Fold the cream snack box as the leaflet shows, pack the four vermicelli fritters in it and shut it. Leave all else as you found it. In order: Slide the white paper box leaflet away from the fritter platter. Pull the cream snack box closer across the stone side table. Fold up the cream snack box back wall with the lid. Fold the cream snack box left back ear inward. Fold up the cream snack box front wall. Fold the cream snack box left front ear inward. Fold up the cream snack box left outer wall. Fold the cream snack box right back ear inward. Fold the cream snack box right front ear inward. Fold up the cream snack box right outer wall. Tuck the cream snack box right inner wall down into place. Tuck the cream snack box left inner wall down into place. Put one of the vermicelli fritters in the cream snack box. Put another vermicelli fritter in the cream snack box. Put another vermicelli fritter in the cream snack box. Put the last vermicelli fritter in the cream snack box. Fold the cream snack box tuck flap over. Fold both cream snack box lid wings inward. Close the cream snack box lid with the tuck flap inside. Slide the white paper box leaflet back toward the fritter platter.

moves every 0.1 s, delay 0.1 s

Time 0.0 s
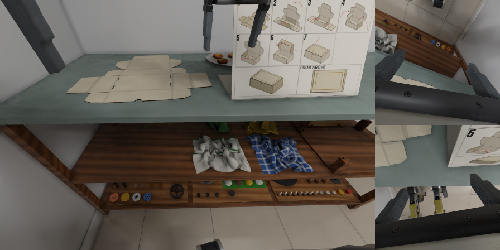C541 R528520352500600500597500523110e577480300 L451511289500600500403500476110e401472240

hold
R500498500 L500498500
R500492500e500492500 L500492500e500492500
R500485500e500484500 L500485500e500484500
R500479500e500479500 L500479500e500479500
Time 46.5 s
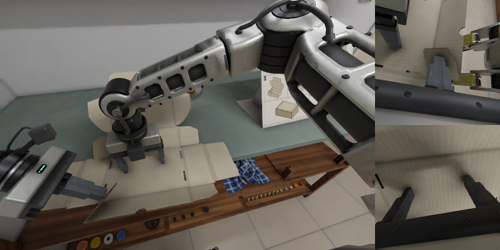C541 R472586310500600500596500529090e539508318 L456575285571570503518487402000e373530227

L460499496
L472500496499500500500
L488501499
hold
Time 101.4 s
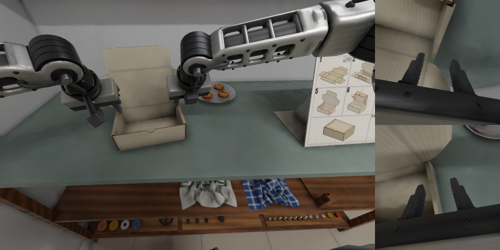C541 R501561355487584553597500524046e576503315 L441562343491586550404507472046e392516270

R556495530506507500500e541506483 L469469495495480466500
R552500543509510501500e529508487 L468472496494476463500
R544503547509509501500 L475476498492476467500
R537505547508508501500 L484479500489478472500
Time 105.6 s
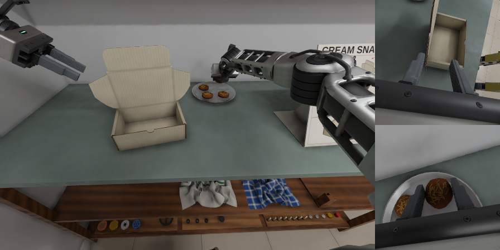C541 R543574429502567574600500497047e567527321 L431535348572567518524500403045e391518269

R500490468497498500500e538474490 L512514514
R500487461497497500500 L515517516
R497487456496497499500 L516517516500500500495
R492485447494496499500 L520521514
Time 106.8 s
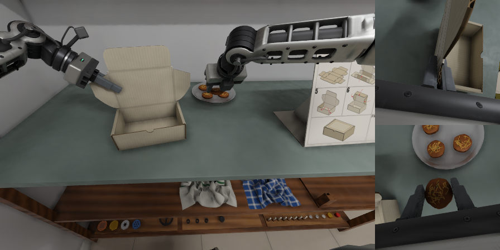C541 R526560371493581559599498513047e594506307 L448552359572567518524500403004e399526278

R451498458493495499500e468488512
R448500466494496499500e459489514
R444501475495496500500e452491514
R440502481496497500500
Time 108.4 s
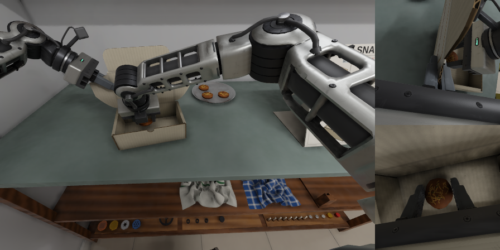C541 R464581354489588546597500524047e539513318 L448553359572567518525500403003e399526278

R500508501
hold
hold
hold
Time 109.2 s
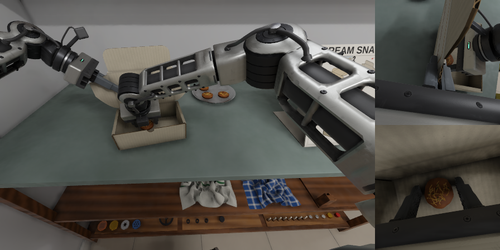C541 R463585355489588546597500525061e538516319 L448553359572567518525500403003e399526278

R500494498
R501482495
R503468490
R506456484e510471495
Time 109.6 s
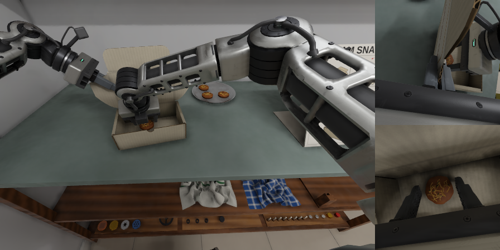C541 R464580353489588546597500525061e539514318 L448553359572567518525500403003e399526278

R510455482e514470494
R515464485e518476495
R528477493499500500503
R549486502499501500500
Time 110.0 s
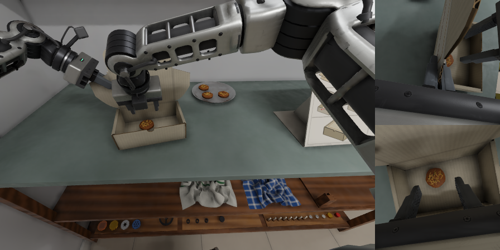C541 R469563346488588546597500525063e545502316 L448552359572567518524500403003e399526278

R566492509
R573495513499501499500
R571498519499502499500
R566500527499503500500e554508485
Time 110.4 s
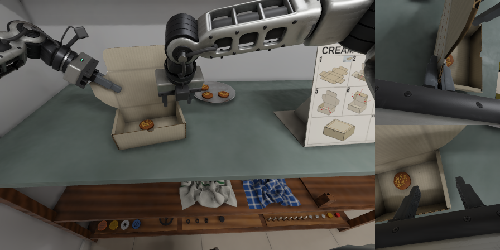C541 R498559351489589545597500523064e570500315 L448552359572567518524500403003e399526278

R558502536499504500500e540509487
R549503543499504499500
R537505547499504499500 L500500500
R524508547500505499500
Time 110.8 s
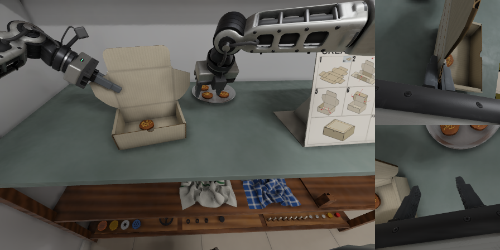C541 R521560367492589544598500518064e589504310 L448552359572567518525500403003e399526278

R514512547500504499500
R507518550500504500500
R501522551500504500500
R496523548500503500500
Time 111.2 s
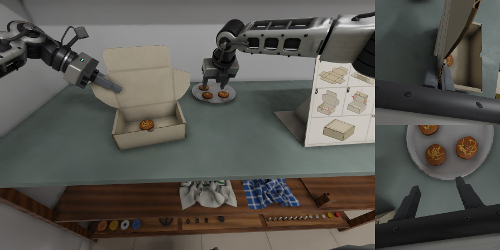C541 R528566389495590544599500512064e584510314 L448552359572567518525500403003e399526278

R492522545500502500500
R493516531
R495507513
hold
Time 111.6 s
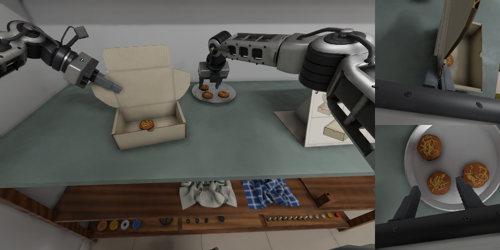C541 R526574404496590543600500509064e568518320 L448552359572567518525500403003e399526278

hold
hold
hold
R500510504
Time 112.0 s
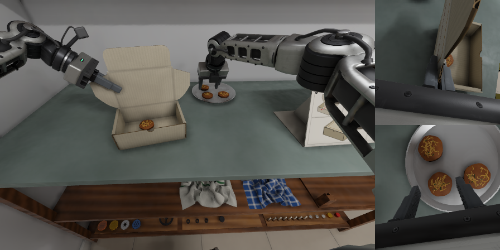C541 R525574405496590544600500509064e567519320 L448552359572567518525500403003e399526278

R500520507
R499523506
R500518503
R500513501
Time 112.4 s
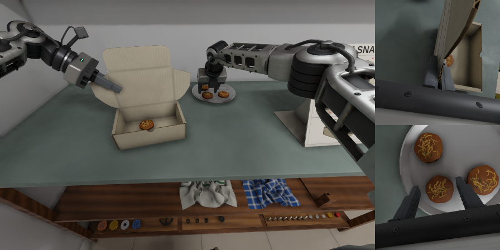C541 R525582407496590544600500509064e564523321 L448552359572567518525500403003e399526278

R500509500
R500505500
hold
R500501500500501500482
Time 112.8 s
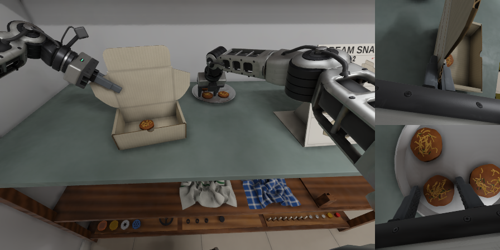C541 R525585407496590544600500509064e564525321 L448552359572567518525500403003e399526278

hold
hold
hold
R500500500
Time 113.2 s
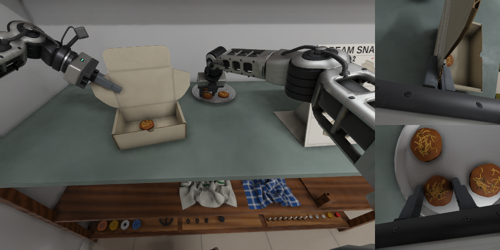C541 R525585407496590544600500508050e563525321 L448552359572567518525500403003e399526278

R500495500
R500488500
R500477500
R500473500
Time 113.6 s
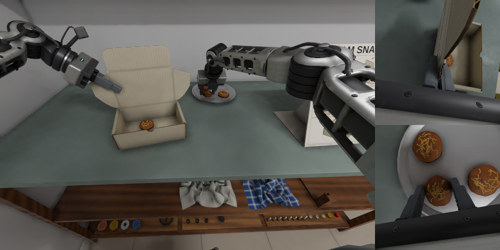C541 R525582407496590544600500508048e564524321 L448552359572567518525500403003e399526278

R500481500
hold
hold
R500500500
R500498497
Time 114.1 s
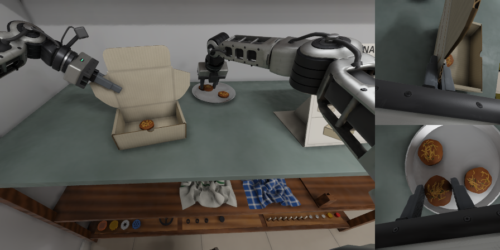C541 R525575407496590544600500508047e564520321 L448552359572567518524500403003e399526278

R502489481499498500500e521485495
R506480463497497499500
R507476452497497499500
R501475446496497500500
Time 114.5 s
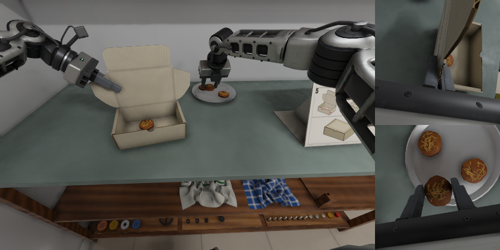C541 R526570399496591542599500511047e572514319 L448552359572567518524500403003e399526278

R495477443495497500500
R488482446496496499500
R481489450495496499500
R468494452495496499500e492486499
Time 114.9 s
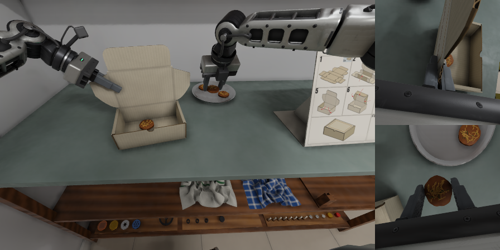C541 R525561375494593537599500516047e586507312 L448552359572567518524500403003e399526278

R456496454495496499500
R447498460495496499500
R443499467496497500500
R439501473497498500500
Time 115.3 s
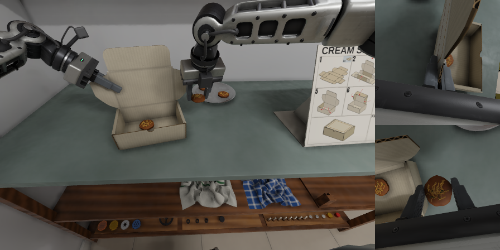C541 R507559356494595531598499522047e578502314 L448552359572567518525500403003e399526278

R437502477e444495506
R437505479499499500500e441497502
R439506481499499500500
R447508484499499500500
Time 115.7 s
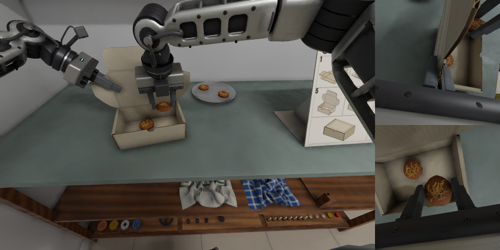C541 R480560345494596528597499524047e554500316 L448552359572567518525500403003e399526278

R458511487
R473518493500499501500
R485525498
R493533502
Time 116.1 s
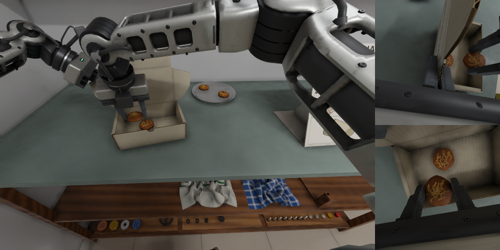C541 R461566339494596527597499525047e535504315 L448552359572567518525500403003e399526278

R496536504
R498532505
R499524506
R499517504
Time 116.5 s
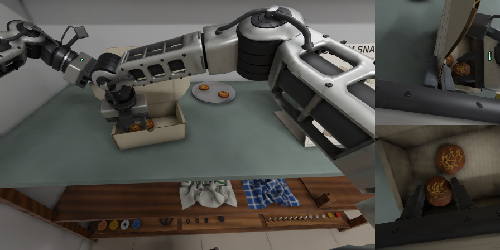C541 R459580341493596526597500525047e532512316 L448552359572567518525500403003e399526278

R500511501
R500506500
hold
hold
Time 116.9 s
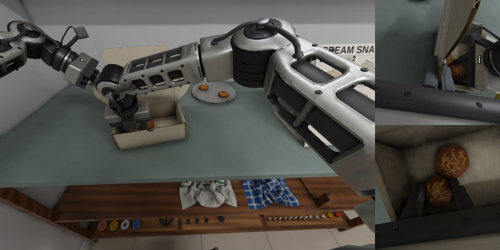C541 R458584342494596527597499525047e531514317 L448552359572567518525500403003e399526278

hold
R500502499499500501506
R501500498499500500514
R501500499
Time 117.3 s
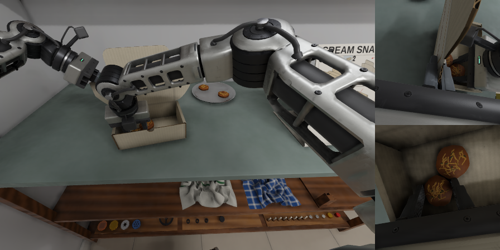C541 R458584342494596527597499525054e531514316 L448552359572567518525500403003e399526278

R500497500
R500487499
R501473499500500501500
R502458497
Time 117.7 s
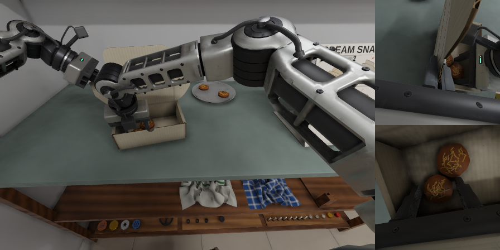C541 R459582341494596527597499525061e532513316 L448552359572567518524500403003e399526278

R504451497
R509460500
R517475503e517483499
R536486510501500500500
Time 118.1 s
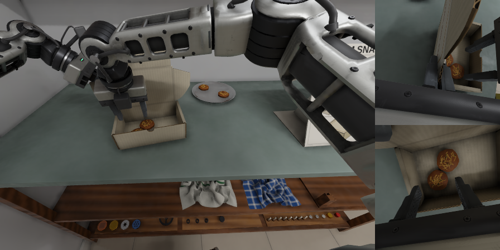C541 R461564341493596527597500525061e536504315 L448552359572567518525500403003e399526278

R554492516502500500503
R568496520503501500500
R573497521503501501500
R570498522504500501500
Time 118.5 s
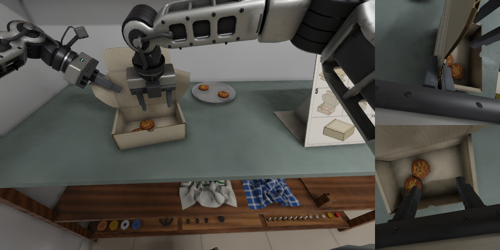C541 R482560347493595530597500524064e557500316 L448552359572567518524500403003e399526278

R564500524505500501500e557505488
R559501532508501501500e550506485
R553501540511502502500e542510486
R542503543512502502500e529512490
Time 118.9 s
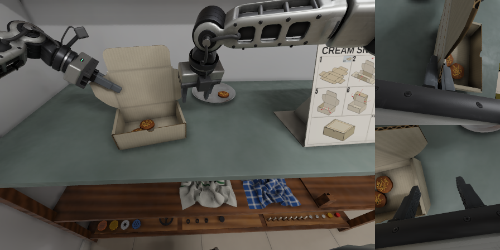C541 R511559358491592538597500524064e583502312 L448552359572567518525500403003e399526278

R529504543512501502500
R518506544512501502500
R511508545511502502500
R506511548510502502500
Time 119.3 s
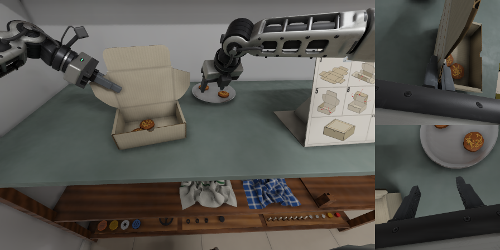C541 R525561377488583554598499522064e592507309 L448552359572567518525500403003e399526278

R501513551510501502500
R498515554511501502500
R494517556511501503500
R491517555509501503500
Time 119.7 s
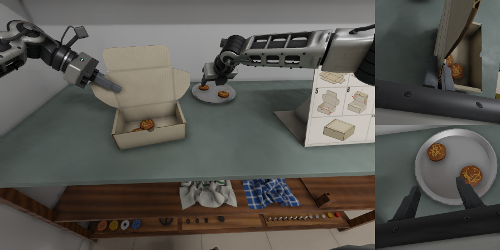C541 R527567400487574566598499520064e585514314 L448552359572567518525500403003e399526278

R489517552508501502500
R489513540507500501500
R493507519504500501500
R497501505
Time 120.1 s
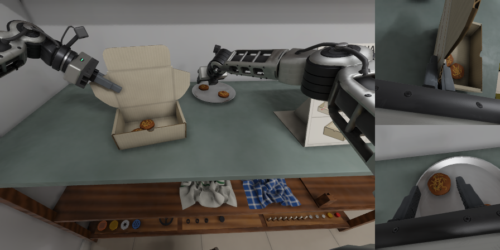C541 R523574421486565574598499519064e569524320 L448552359572567518525500403003e399526278

hold
hold
R498509507
R498517515
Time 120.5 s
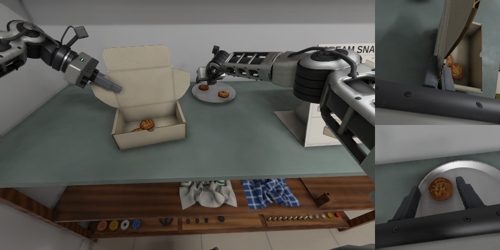C541 R523574423486564575598500519064e568525321 L448552359572567518525500403003e399526278

R498520513
R500517507
R500512503
R500509500
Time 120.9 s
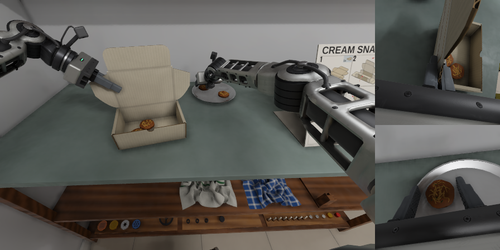C541 R522582427486564575598500519064e559532322 L448552359572567518525500403003e399526278

R499505500
R500503500
hold
R501502500500500500481
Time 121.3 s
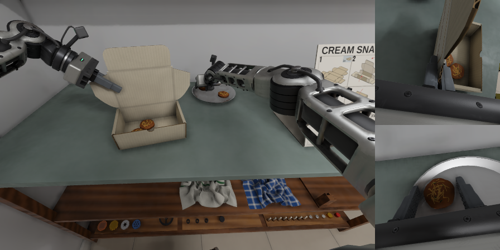C541 R522584428486564575598500519064e558534322 L448552359572567518525500403003e399526278

hold
hold
hold
R500501500
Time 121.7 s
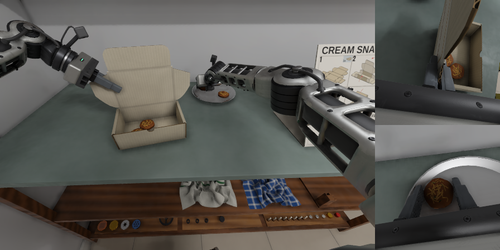C541 R522584428485564576598500519051e559534322 L448552359572567518525500403003e399526278

R500496500
R500489500
R500478500
R500473500
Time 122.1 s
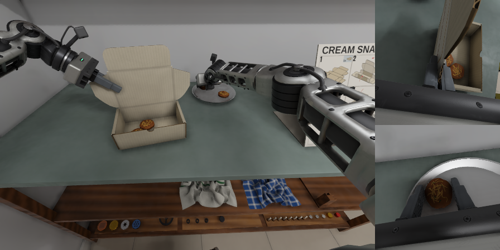C541 R522582428485564575598500519048e559532322 L448552359572567518524500403003e399526278

R500481500
hold
hold
R503495485498500499500
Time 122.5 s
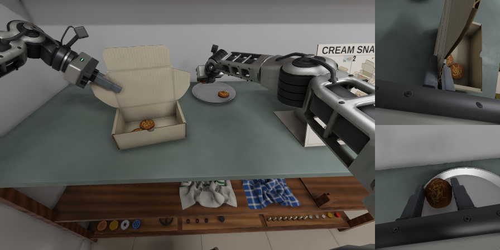C541 R522574428486564575598500519047e561528322 L448552359572567518524500403003e399526278

R506490469497500499500e538473494
R509487463497500499500
R508489461496499499500
R507487452495499499500
